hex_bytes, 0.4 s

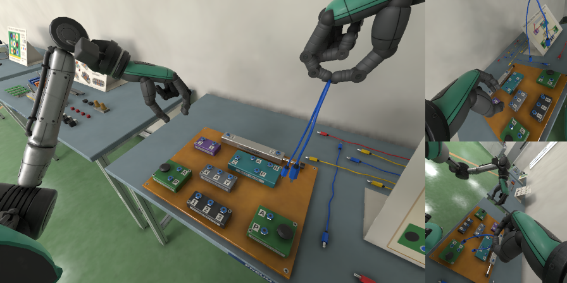R 161 115 252, -5 100 2, -88 -6 47, 0, tips 18 39 107, 19 52 108, 6 45 63, -10 43 56, -22 42 51. L -97 233 368, 24 97 -9, -87 18 -47, 31, tips 15 -24 124, 24 -70 125, 7 -70 125, -10 -40 66, -21 -39 60. Base. Head 18 36. Camera 1335, -2 66 75, 100 3 0

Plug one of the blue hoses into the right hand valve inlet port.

8027F58F3800800800FFF8008008008008008008008008008008008008008008009CD4C9A806B48B7A40ACE800800800800800800800800800800800800800800800800800800800800
